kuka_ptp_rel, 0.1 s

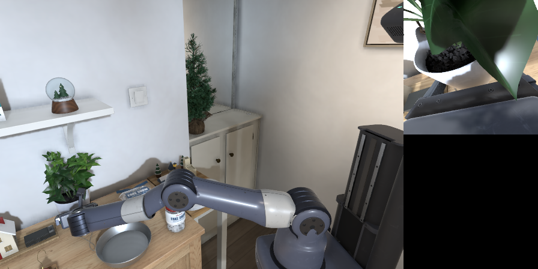R joints 13 83 23 -71 49 90, 806 -329 43, 40 -82 -42, -90 -43 -1, 110. Torso joints 447. Base. Camera 442 483 648, -16 -92 -37, -98 18 -2

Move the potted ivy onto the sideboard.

PTP_REL {A1 -0.01, A2 0.05, A3 -0.11, A4 0.09, A5 0.07, A6 -0.11}
